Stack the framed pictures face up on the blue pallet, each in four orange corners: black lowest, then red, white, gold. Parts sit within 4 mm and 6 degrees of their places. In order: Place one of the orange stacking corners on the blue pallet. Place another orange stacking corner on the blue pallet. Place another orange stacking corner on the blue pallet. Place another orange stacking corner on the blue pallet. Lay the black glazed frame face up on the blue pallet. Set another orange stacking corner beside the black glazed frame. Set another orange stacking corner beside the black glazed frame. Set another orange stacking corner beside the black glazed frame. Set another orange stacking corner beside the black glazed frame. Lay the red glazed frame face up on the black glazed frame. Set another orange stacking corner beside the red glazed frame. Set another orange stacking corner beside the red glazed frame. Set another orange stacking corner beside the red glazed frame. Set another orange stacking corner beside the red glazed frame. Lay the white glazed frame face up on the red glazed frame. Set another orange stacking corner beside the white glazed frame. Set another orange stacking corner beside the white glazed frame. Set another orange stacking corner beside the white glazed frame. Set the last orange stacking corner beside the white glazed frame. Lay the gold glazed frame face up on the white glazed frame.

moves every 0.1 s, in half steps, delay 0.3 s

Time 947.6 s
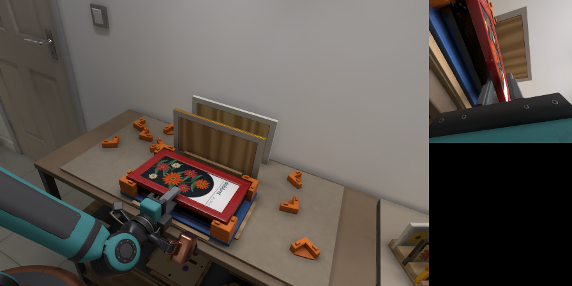C535 R487642385545510589505400509027

R501500504469500517504
R501500504462500519500
R501500504456500522505
R501502502454500523500
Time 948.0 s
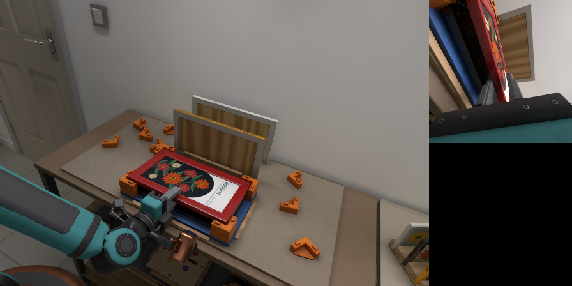C535 R488643386544518588508402516029

R501504502454500523504
R500502500456500520500
R498502494460500519500
R495502489463500518500
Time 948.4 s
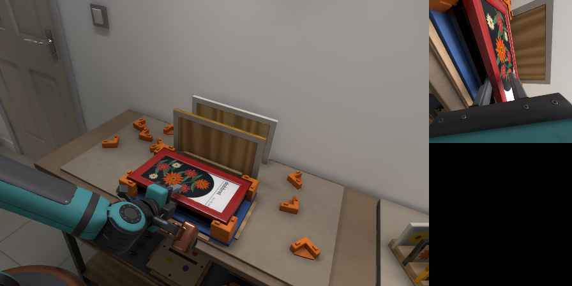C535 R488644386540546579522411541041

R491498482467500517500
R487488476469500515500
R494474477471502514500
R505454482471504516500
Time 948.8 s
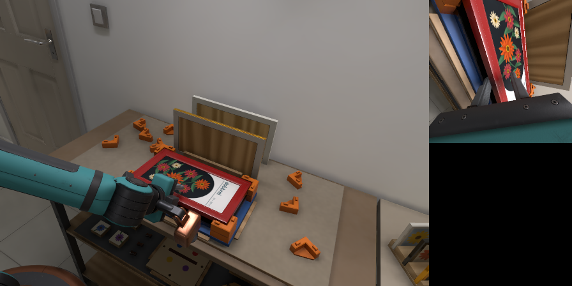C535 R488644386534564568529423557041

R530444496474508519500
R557438511479512522500
R586444526483520523494
R609454537486528526500
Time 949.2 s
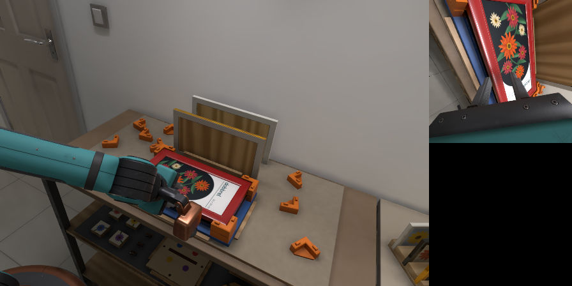C535 R488639382528579555538439569041

R626468543487534528500
R632480545489538528500
R635488548489538528500
R635494546488540526500
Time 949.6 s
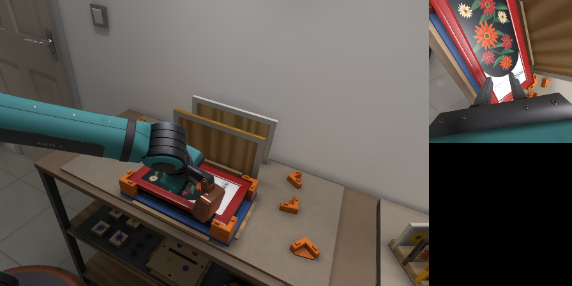C535 R502631387523586545552450569035

R635498548486536525500
R633504549485532521500
R633508549484524517500
R632512551481516515500
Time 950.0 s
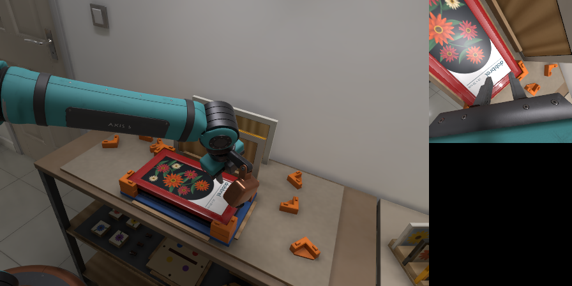C535 R527630395517593533575467557035

R632516551481510513500
R632522551480504512500
R629528554480502510500
R627532555480500510500
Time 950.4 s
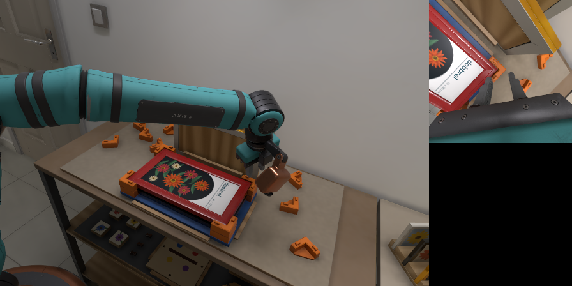C535 R549632404510597521584480550035

R619538557480500510500
R612544553482500509500
R592548548483500507500
R570546537487500506500
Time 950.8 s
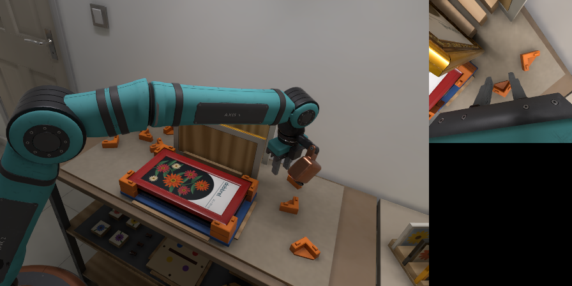C535 R570637413504599509585492551035

R544538525
R524526512496500501500
R507514504
hold
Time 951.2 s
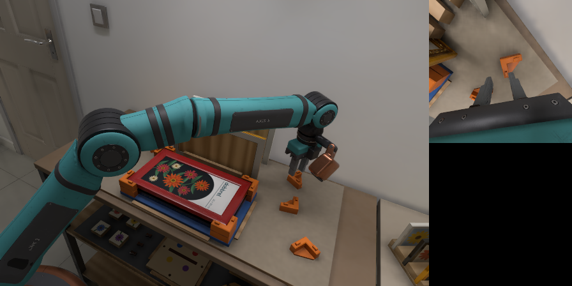C535 R583644419500600501586499552035

hold
hold
hold
R498506499
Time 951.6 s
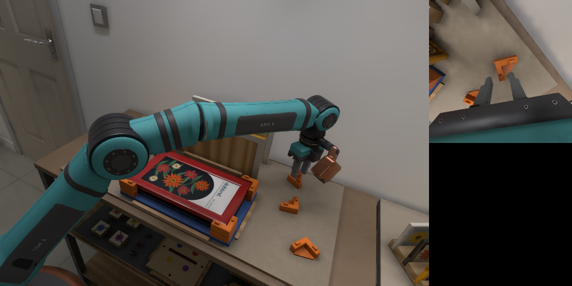C535 R585647420500600500586500552035

R498518499
R498534499
R498544499
R498540499
R498530499
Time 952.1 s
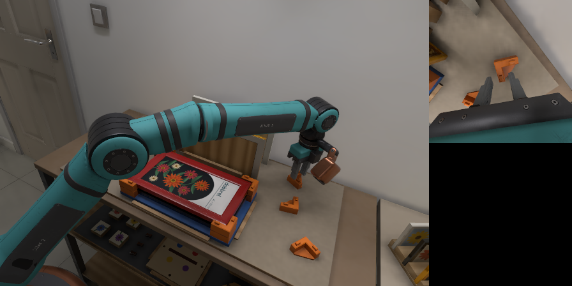C535 R585650420500600500586500552035

hold
hold
hold
R496498499500500500465
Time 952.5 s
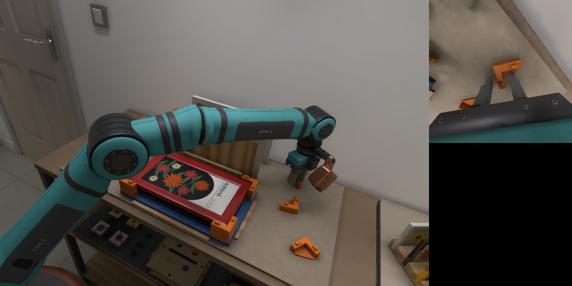C535 R585656420500600500586500552035

hold
hold
R498496501
hold
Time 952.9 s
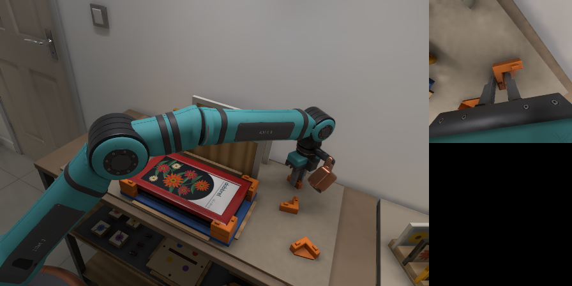C535 R585656420500600500586500552014

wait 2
R498484499
R499466496500502500500
R501432489500506500500
R505402482500512500500
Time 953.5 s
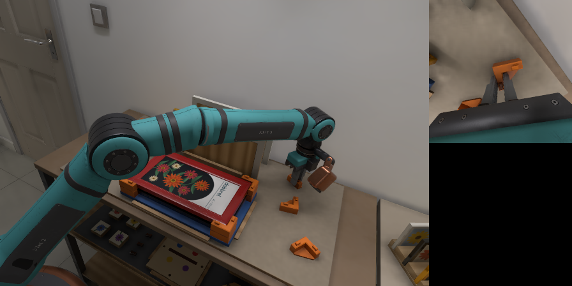C535 R585656420500600500586500552014

R503376474500518500500
R496362470500522500500
R479358468500524500500
R461360469500526500500
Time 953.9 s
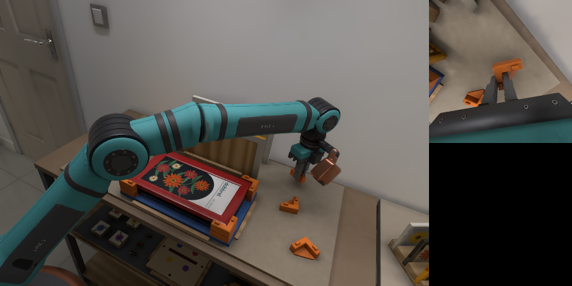C535 R586643418500600500588500547014

R437370474500526500500
R416380479500526500500
R393396488500524500500
R378412494500524500500
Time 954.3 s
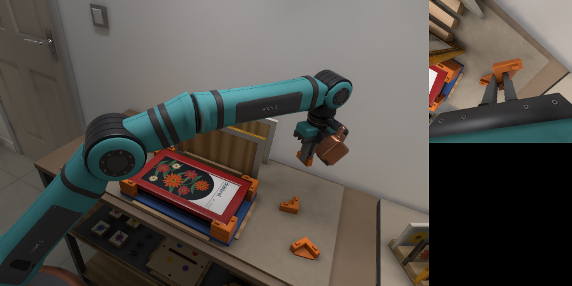C535 R581621413500600500594500534014

R367430499500526500500
R360444503500526500500
R355460508500526500500
R350472514500526500500
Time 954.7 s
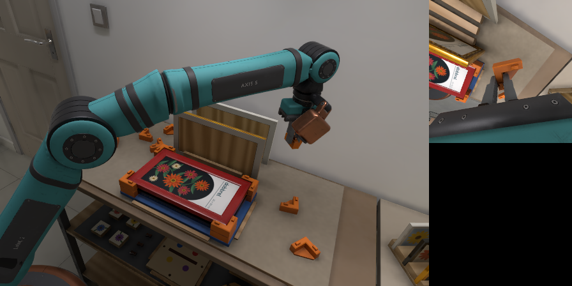C535 R563606412500600500598500520014

R351484516501526502500
R350494520501524502500
R351504522501524502500
R350510526500524500500
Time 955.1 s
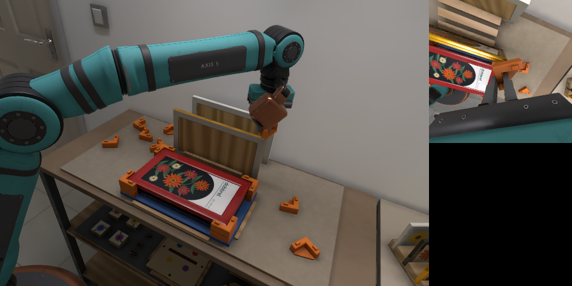C535 R543602413501600500600499507014

R353518530500526500500
R356526533500526500500
R359536536501526502500
R361542538501524502500
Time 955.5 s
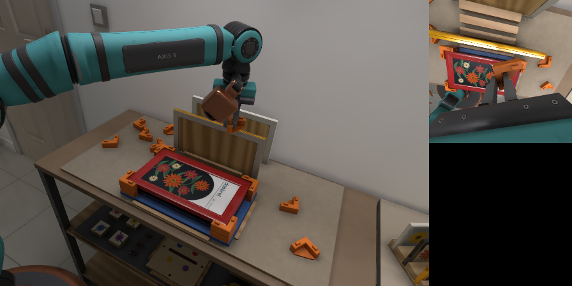C535 R519603417501600500600499493014

R366550543501524502500
R369558546501524502500
R377568552501526502500
R386576554500526500500
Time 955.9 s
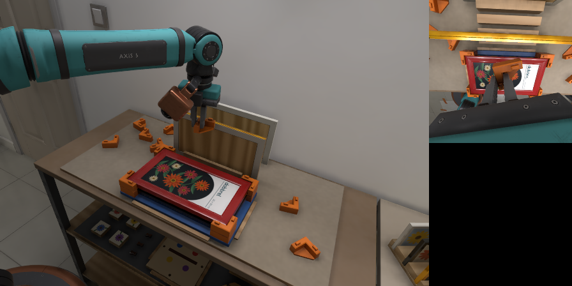C535 R496609423500600500598500478014

R397584557502524499500
R413588555502522499500
R435580544502518501500
R456568530501512502500
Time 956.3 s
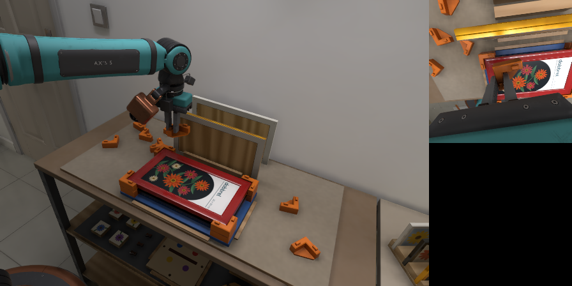C535 R475622433500600499593499462014

R478548516
R489530507
R496514501
hold
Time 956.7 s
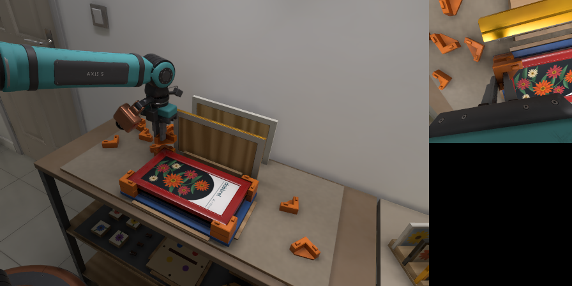C535 R466635439500600500589500455014

hold
hold
R499500498
R499506498498500501500
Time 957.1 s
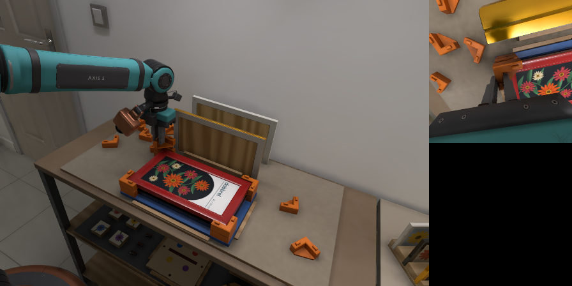C535 R466637439500600500589500455014

R497512497
R497518497
R497516497498500501500
R498512499
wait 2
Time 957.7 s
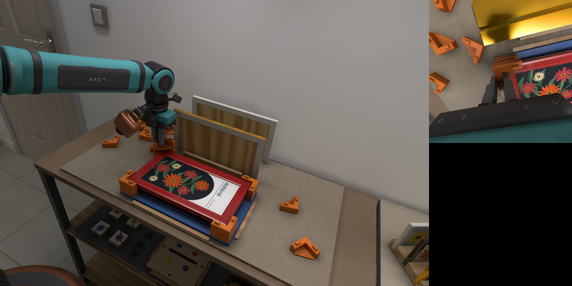C535 R465639439499600499589500455014

hold
hold
hold
R499500498
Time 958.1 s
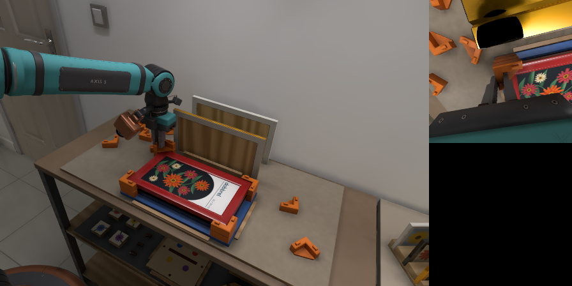C535 R466641439499600499589500455014

hold
hold
R498500501500500500515
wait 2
R499498498
R499492498
R499484498
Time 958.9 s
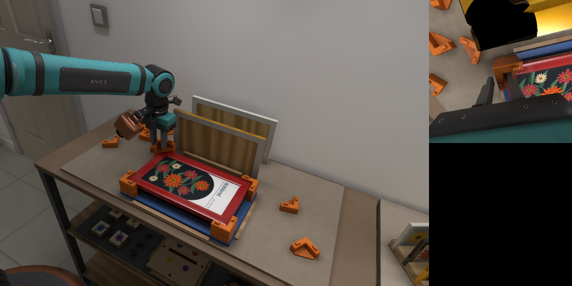C535 R466641439499600498589500455029

R496466501500498500500
R495446504500496500500
R489432511500488500500
R483428523500478500500
R473438538502466499500
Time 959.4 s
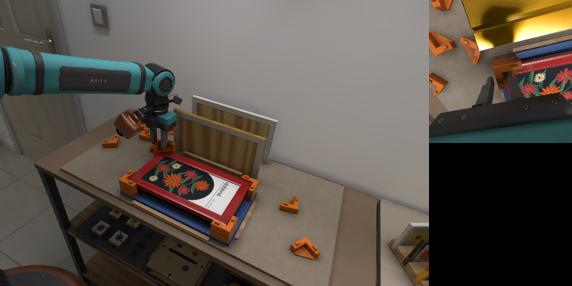C535 R466638439499600498589500455029

R465454553502456501500
R457472563502450501500
R455486570500448500500
R454498575500448500506
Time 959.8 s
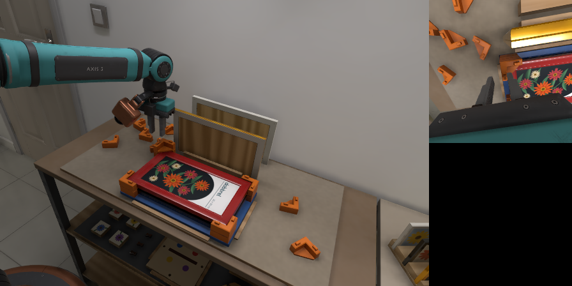C535 R463627443499600499594500467029

R454506575502450499500
R454512575502450501500
R453516573502448501500
R453522573502448499500
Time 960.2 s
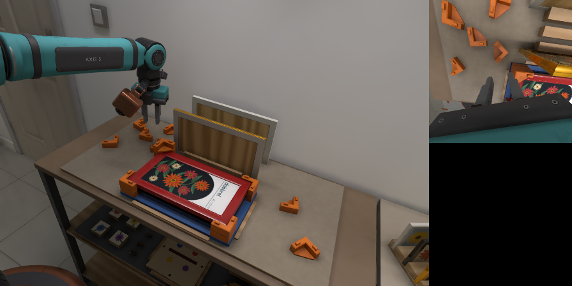C535 R457625453499600499600500492035

R456526574502448499500
R457526572502448499500
R457530572502448499500
R459534569500448500500
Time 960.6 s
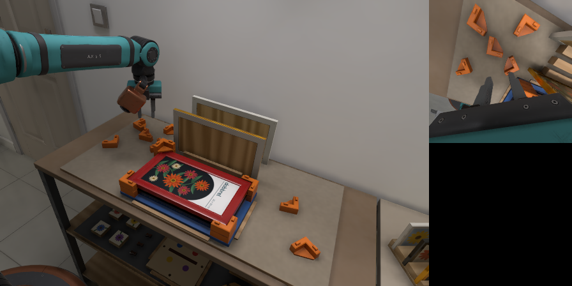C535 R449629467500600499597501525035

R460536567502450499500
R462542564502450499500
R466546559502452499500
R470550550500458500500
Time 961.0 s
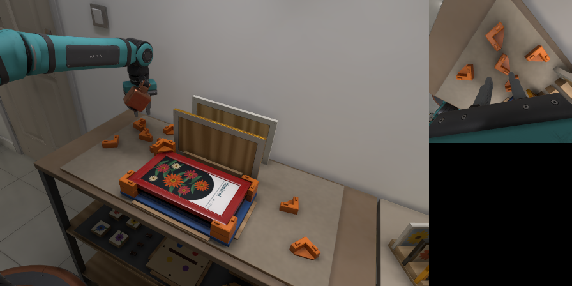C535 R443633478500600499587500549035

R479550537500466500500
R485542523500476500500
R492532510
R497518503
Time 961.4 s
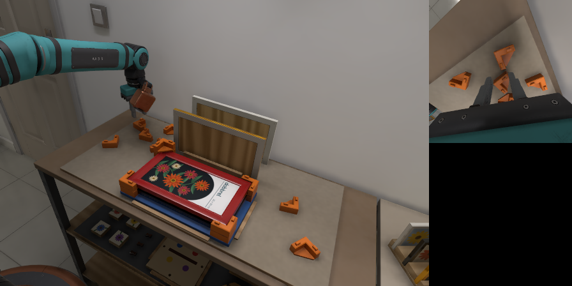C535 R437642489500600499569500573035

R500508500
hold
hold
hold
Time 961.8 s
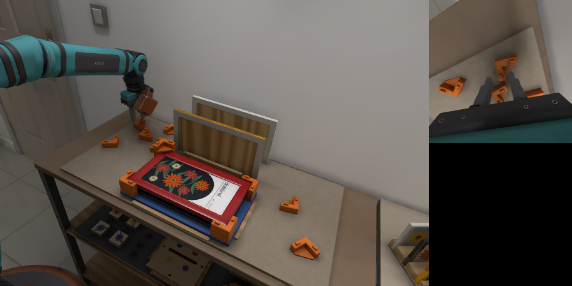C535 R435647491500600499563500578035

hold
hold
R499496498
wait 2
R501506498
R501518498
R501534496
R499546496
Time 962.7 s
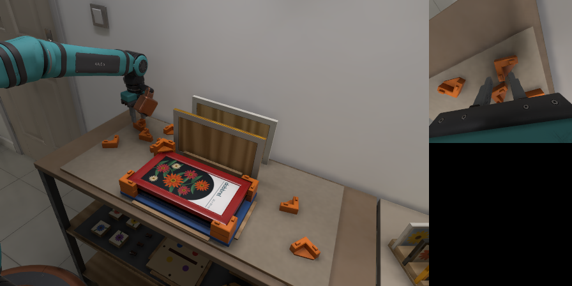C535 R436648491500600500563500578035

R499542496
R499530498
R499514498
hold
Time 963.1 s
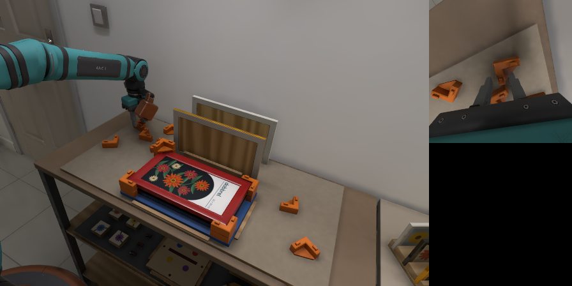C535 R436654491500600500563500578035

hold
R499498498500500500465
hold
hold
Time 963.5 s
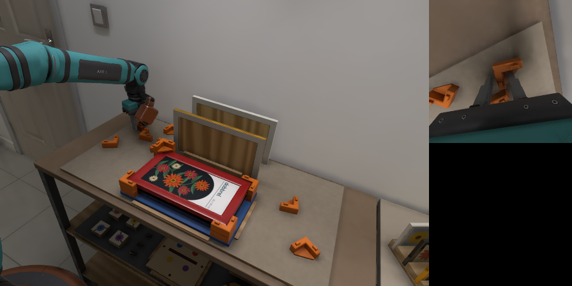C535 R436656491500600500563500578035

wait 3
R498490499
R496480495
R488460487
R480442472
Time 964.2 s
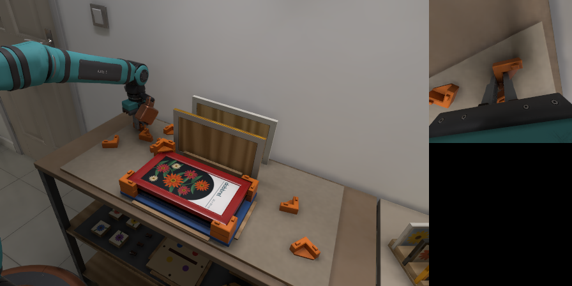C535 R436656491500600500563500578014

R470422450
R467412430
R469410407
R476414390
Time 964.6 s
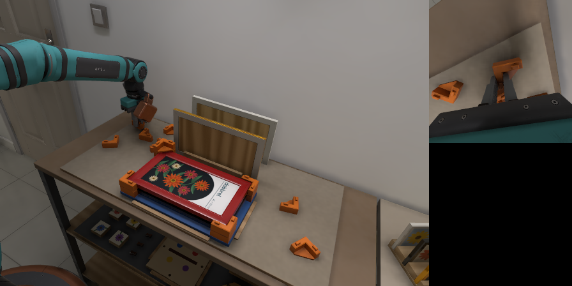C535 R434652489500600500563500578014

R489422377501498502500
R502432369501496502500
R513442364500494500500
R520450360498490501500
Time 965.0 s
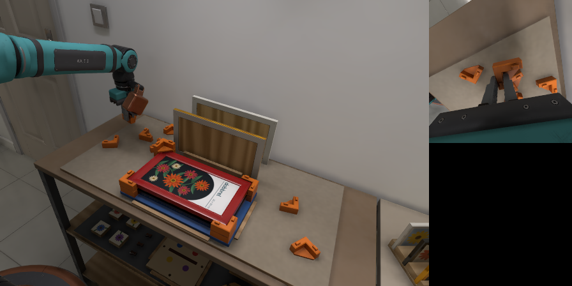C535 R429636474500600500563500578014

R528458358498486499500
R534466358498484499500
R540476357499482498500
R544484357499482498500
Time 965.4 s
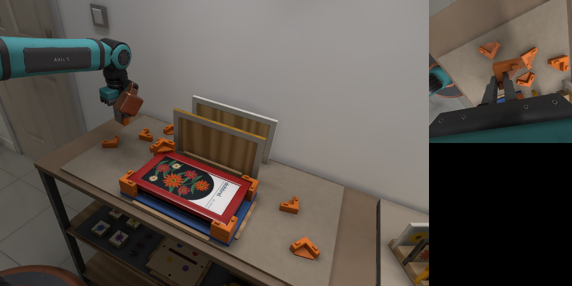C535 R431627452500600500560500580014

R546494357499482498500
R549504358498484499500
R550518362498488499500
R550532370
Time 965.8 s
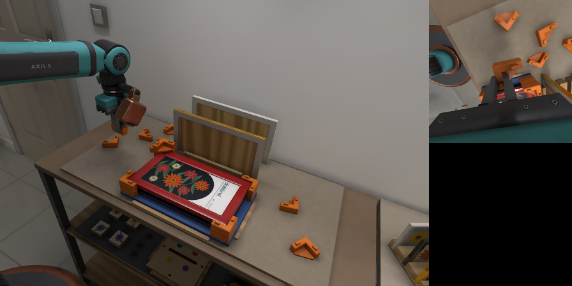C535 R438623429500600501551499586014

R546544388
R539552407
R528550436
R518546460
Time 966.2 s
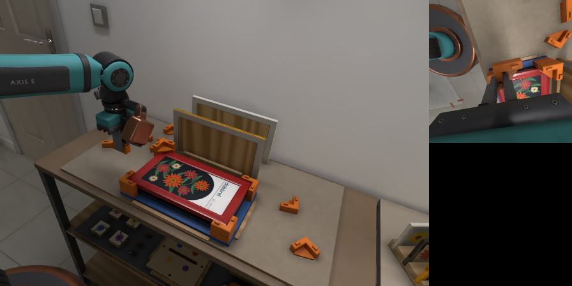C535 R446627407500600500546500589014

R509532479
R504520491
hold
R499504498
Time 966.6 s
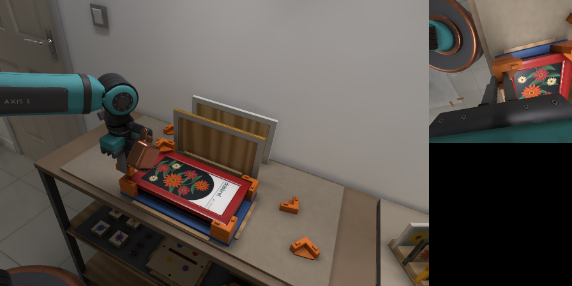C535 R450634397500600500546500589014

hold
hold
hold
R499502498
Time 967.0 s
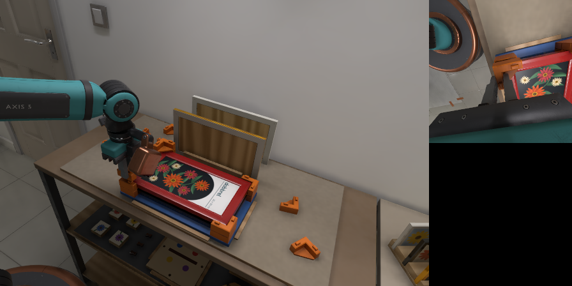C535 R451637396501600500546500589014

R499506498
R499514498
R499518498500498500500
R499516498
R499512498
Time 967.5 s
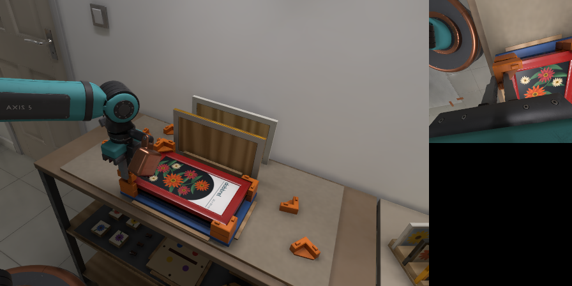C535 R451638396501600500546500589014

hold
hold
hold
hold
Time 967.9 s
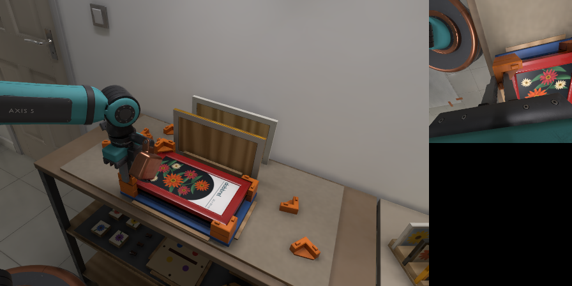C535 R451640396500600499545500589014

hold
R498500499
R498502499
hold
hold
R498502499500500500515
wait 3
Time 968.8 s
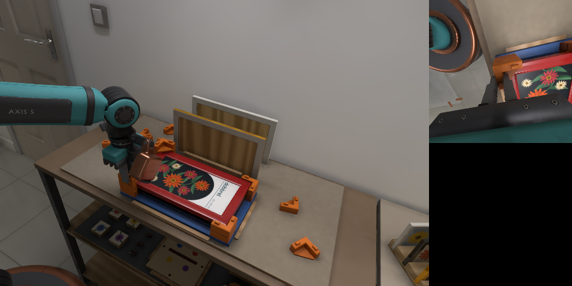C535 R451641396501600500545500589014

R499492498
R499482498
R501462502
R500438506
R500416523498502501500
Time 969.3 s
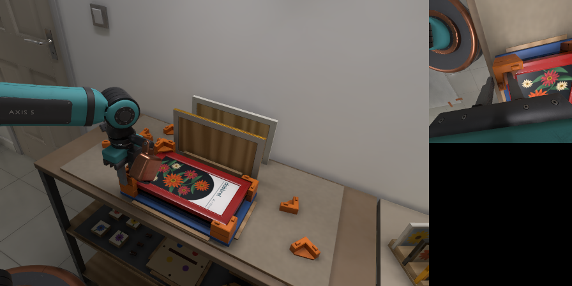C535 R451641396500600500545500589029

R502404545498502499500
R507410573493508498540
R512430598490514494540
R514458621487524491530
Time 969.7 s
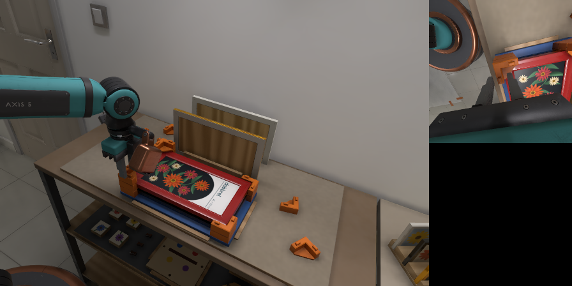C535 R451633397501600500545500589029

R516486635485534490500
R517510638484542488500
R518530636486544487500
R519548632488544485500
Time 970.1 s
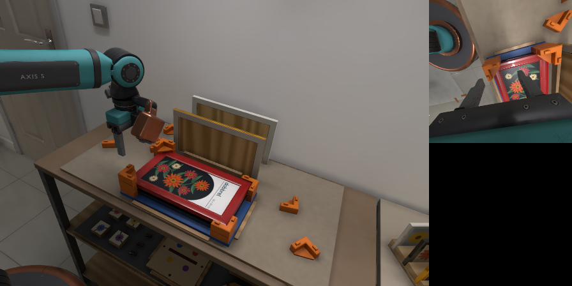C535 R453620413504600493553504585074

R518562626488544485500
R517576618488544485500
R516588605489542484500
R515590585492538486500
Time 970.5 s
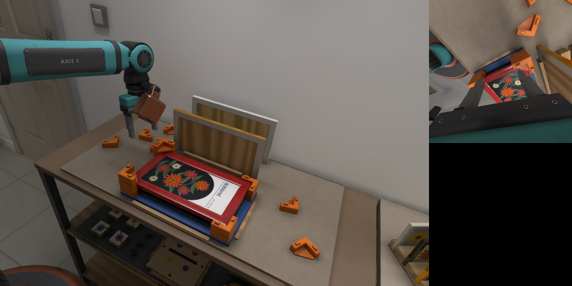C535 R457625436508598483573505569074

R513586563497530488500
R509570539500520492500
R503548520501512496500
R500526506
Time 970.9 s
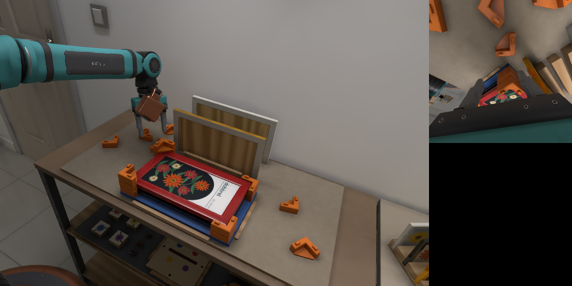C535 R459640453512596474587502549074

R498510501
hold
hold
hold
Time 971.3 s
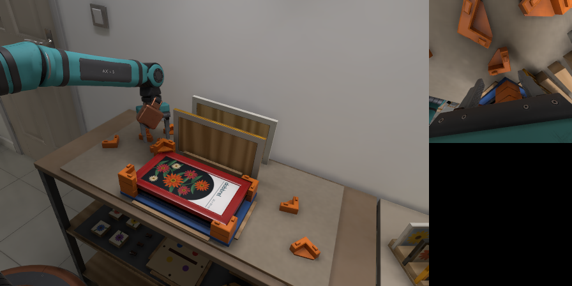C535 R460648456513596473590500543074

R499508498
R499518498
R499536498
R499544498
R499542498
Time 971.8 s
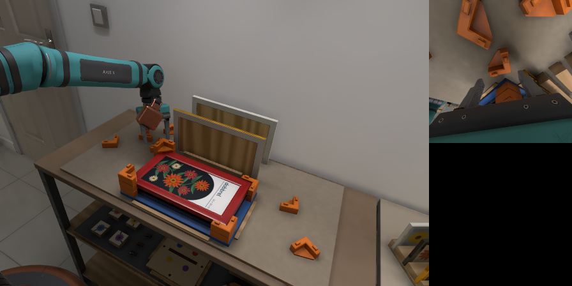C535 R460649456512596474590500543074

R498530499
R498514499
R498504499
hold
